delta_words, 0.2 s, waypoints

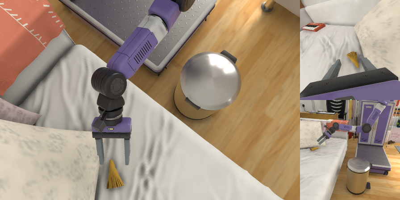R -123 780 -37, -1 59 -81, -100 0 2, 69. Camera 1306, -1 98 20, 100 1 0

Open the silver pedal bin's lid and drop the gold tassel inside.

R left 2 down 5 near 11
